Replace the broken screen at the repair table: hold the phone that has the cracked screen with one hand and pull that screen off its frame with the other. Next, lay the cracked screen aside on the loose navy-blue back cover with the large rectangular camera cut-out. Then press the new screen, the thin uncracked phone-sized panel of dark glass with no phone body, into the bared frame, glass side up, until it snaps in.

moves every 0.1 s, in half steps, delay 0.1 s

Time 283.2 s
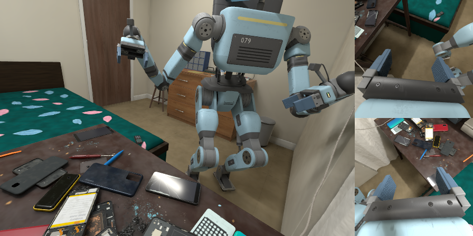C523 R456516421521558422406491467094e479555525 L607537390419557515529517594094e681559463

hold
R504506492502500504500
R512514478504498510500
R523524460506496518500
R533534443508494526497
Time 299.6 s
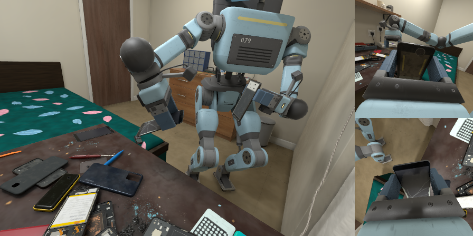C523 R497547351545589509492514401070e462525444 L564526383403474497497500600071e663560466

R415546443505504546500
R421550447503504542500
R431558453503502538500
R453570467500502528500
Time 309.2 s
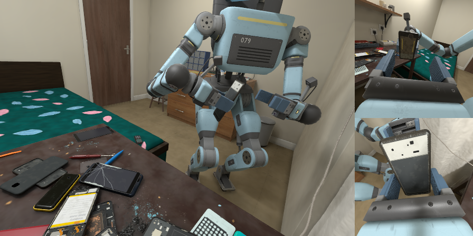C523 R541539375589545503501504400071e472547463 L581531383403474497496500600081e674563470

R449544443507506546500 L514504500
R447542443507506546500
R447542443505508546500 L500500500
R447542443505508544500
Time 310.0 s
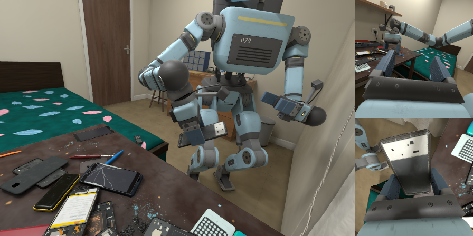C523 R519557350544590502487508401071e469533444 L583531384403474497497500600081e675563471

R447542443501508544500
R451546447501508542500
R461554457501508534500
R473562468498506524500
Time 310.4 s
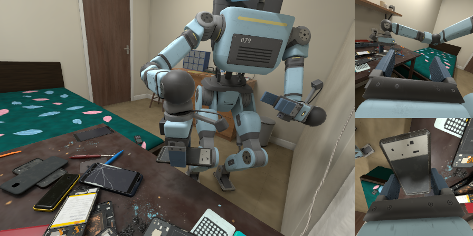C523 R507566338512599501479503402071e474527433 L583531384403474497497500600081e675563471

R488564484498502514500
R496560494
R502556500
R502550500
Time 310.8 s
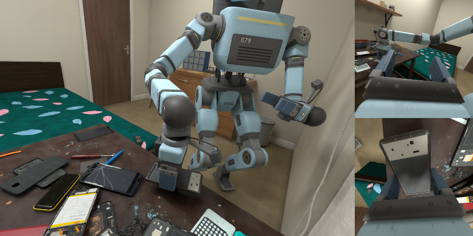C523 R503580333500600500476500403071e479529430 L583531384403474497497500600081e675563471

R502538500
R502524500
hold
R500504502
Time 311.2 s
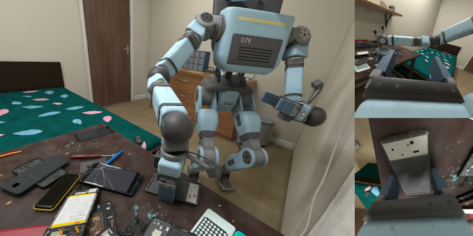C523 R503588333500600500476500403071e482531430 L583531384403474497497500600081e675563471

hold
hold
R500506502500500500510
R500506502500500500509
hold
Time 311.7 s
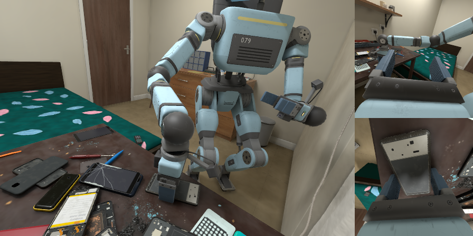C523 R503588333500600500476500403073e482531430 L583531384403474497497500600081e675563471

hold
R500504500
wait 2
R500486500
R498466502e482486500
R488444508496496502500
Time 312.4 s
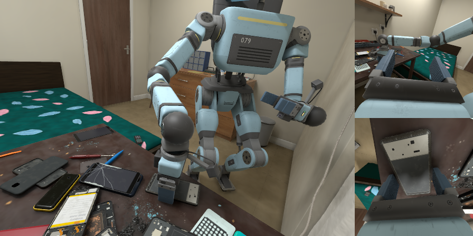C523 R503587333500600500476500403080e482531430 L583532384403474497497500600081e675563471

R476436518492492504500
R455446535486484510500
R433462551480476514503
R423472559478472516500
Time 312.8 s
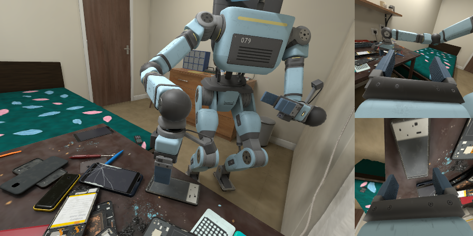C523 R498575337496600493483492402080e471527436 L583531384403474497497500600081e675563471

R423476561478472518500
R423476559480474520500
R421476561482474522500e419434581
R421480563486472520500
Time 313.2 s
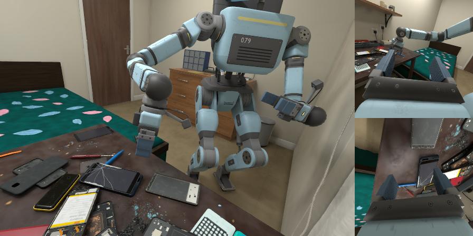C523 R480569350485596474506475403083e451520455 L583531384403474497497500600081e675563471

R423484563490472518503
R423490563496474516500
R423494565502474514500
R423502565508474508500
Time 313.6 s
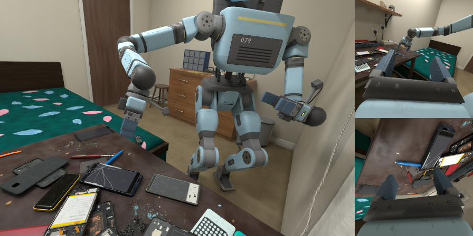C523 R463565364478590463531470410086e436501472 L583531384403474497497500600081e675563471

R425510567514474504500
R425518569522476500500
R427526569528476496500
R431532567534474489500
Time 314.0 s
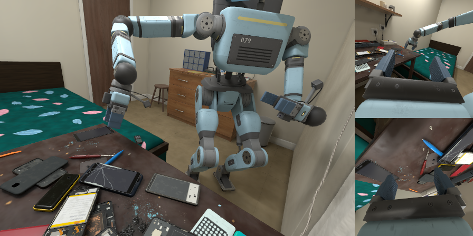C523 R444568381483594470551483416086e429476481 L583531384403474497497500600081e675563471

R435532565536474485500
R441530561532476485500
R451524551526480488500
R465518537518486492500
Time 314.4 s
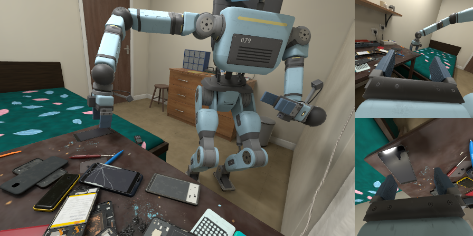C523 R431574394495599490564496423086e428472481 L583531384403474497497500600081e675563471

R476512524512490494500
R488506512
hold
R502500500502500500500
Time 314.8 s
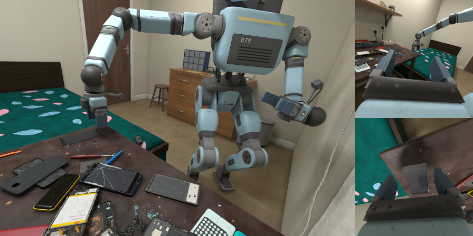C523 R425577399500600499570499429086e428473481 L583531384403474497497500600081e675563471

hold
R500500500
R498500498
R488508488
